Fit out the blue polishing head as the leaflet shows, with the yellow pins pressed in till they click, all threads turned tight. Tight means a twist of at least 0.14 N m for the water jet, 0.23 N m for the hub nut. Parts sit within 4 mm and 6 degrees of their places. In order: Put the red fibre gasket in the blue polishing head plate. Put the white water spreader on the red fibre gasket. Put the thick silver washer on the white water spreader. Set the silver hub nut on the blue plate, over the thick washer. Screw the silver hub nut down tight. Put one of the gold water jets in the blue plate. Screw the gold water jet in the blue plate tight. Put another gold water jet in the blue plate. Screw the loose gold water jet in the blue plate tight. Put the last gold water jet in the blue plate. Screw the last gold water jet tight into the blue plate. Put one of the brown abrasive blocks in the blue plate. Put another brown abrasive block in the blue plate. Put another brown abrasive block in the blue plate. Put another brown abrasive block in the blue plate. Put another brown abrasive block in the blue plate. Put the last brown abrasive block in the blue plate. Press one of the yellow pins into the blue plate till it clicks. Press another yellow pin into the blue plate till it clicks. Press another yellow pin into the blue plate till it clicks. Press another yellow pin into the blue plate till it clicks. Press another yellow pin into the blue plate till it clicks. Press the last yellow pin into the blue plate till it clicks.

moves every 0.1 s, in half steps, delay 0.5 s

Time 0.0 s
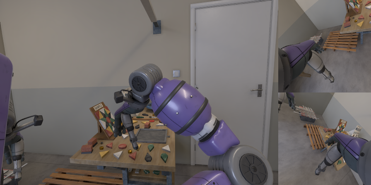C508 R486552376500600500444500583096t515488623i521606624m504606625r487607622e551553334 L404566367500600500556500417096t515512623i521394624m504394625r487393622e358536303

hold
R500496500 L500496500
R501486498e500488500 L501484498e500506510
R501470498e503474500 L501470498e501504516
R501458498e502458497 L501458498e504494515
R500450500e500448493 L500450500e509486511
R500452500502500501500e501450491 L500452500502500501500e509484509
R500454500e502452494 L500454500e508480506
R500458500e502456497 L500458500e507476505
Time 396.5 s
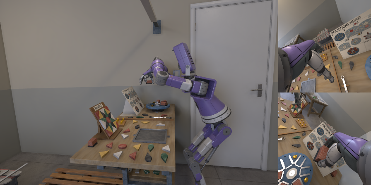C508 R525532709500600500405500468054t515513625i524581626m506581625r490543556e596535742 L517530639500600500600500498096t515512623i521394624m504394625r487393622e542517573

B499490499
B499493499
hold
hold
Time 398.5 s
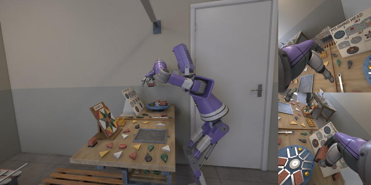C508 R531545706500600500418500443054t515513625i524581626m506581625r490543556e600539754 L521538633499600500599501511096t515512623i521394624m504394625r487393622e550510560

R515578406500452500500 L509544376500476500500e560546415
R515580416500458500500 L511546373500474500500e572546416
R509576445497472500500 L513546374498474499500
R504570476497488500500 L512544379498476499500
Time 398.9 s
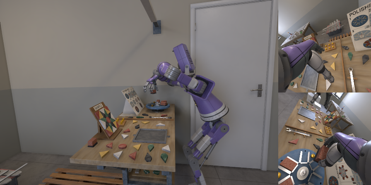C508 R535561684500600500446500416054t515513625i524581626m506581625r490543556e592545751 L524547606499600500596500529096t515512623i521394624m504394625r487393622e561511537

R501560496500498500500 L511544380498476499500
R500550500 L512546376498474499500
R500526500 L510544375500474500500
R500510500500500500500 L510544378500476500500
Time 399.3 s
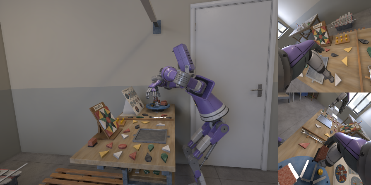C508 R538578665500600501477501403054t515513625i524581626m506581625r490543556e582554744 L526557580500600501589500546096t515512623i521394624m504394625r487393622e576521519

L510540389497478500500
L510536402497480500500
L507528424500484500500
L505518452500490500500
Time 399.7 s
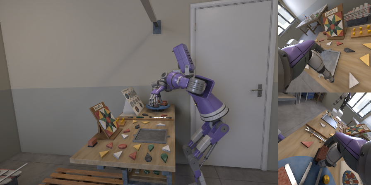C508 R538590663500600500479500402054t515513625i524581626m506581625r490543556e584558744 L529567554500600500579499561096t515512623i521394624m504394625r487393622e595532508

L503508475
L500502493
hold
hold
